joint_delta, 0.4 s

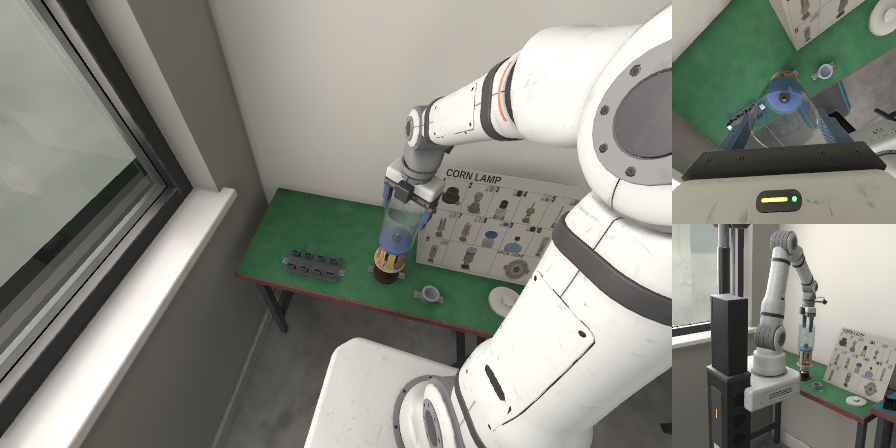R joints -21 8 122 0 49 46, 434 145 1049, 0 1 -100, -43 -90 -1, 89. Torso joints 524. Base. Camera -6 172 1547, 58 18 -80, 30 -95 0

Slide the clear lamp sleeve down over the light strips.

R500506511500483500498 B500500500
